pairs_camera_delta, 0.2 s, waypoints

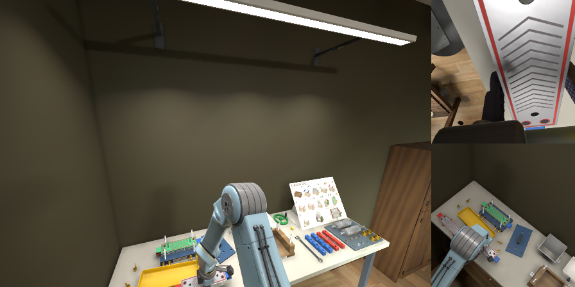R -32 602 608, 0 98 22, -29 -21 94, 56. Base. Camera 773, 0 -98 -21

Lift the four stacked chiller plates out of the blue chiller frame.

position x=+13 y=+38 z=-9 rotation rx=+0.0 ry=+0.7 rz=-0.2 grip=-10 | base forward=+0 left=+0 turn_left=+0.0
